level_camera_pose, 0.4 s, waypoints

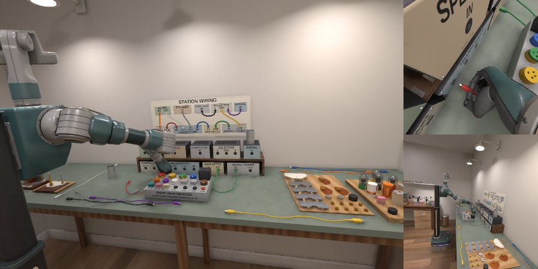R -286 503 1190, -33 84 42, 92 39 -7, 1, tips 20 35 106, 20 55 107, 7 46 62, -10 43 55, -22 42 50. Base. Camera 529, -1 21 98, 100 6 0
R429626547467584542592539493001t500500500i500500500m500500500r500500500l500500500 B500500500

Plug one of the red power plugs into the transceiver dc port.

R428627550468586540591539489000t501509496i501490494l501500500
